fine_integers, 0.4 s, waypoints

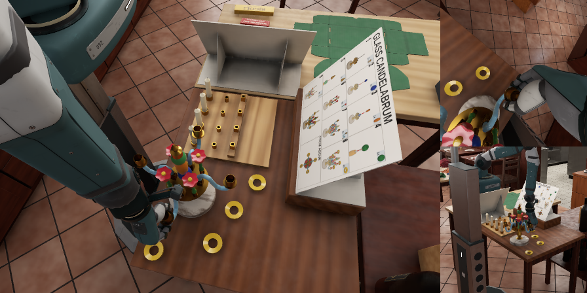R 282 -238 179, 7 56 -83, -2 -83 -56, 22, tips 15 28 124, 24 65 126, 6 65 125. Base. Camera 474 -380 799, -15 50 -86, 98 21 -5
28152,-23814,17879,-25461,496,-756,2184,1525,2818,12423,2371,6456,12563,611,6550,12483,0,0,0

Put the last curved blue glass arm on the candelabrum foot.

28128,-23371,17806,-25468,385,-725,2072,1483,2889,12412,2345,6318,12548,648,6417,12468,17,0,5
